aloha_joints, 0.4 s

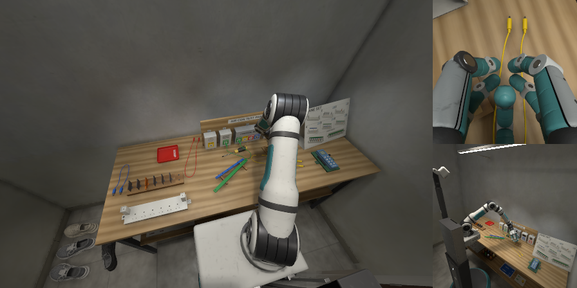R joints 25 48 95 118 -51 95, 521 -403 122, -21 -65 -73, -36 74 -56, 23, tips 0 -23 147, 19 -6 147, 8 12 146, 12 -17 94, -14 -4 147. Torso joints 784. Base. Head -14 49. Camera 19 166 878, 64 -16 -75, -24 -97 0
[0.436, 0.845, 1.652, 2.064, -0.884, 1.658, 0.14, 0.000, -0.023, 0.147, 0.019, -0.006, 0.147, 0.008, 0.012, 0.146, 0.012, -0.017, 0.094, -0.014, -0.004, 0.147, 0.784, 0.000, 0.000, 0.000, -0.243, 0.850]

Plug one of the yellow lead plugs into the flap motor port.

[0.454, 0.935, 1.598, 1.964, -0.936, 1.738, 0.14, 0.000, -0.023, 0.147, 0.019, -0.007, 0.147, 0.008, 0.012, 0.147, 0.012, -0.017, 0.093, -0.014, -0.004, 0.146, 0.784, 0.000, 0.000, 0.000, -0.242, 0.850]
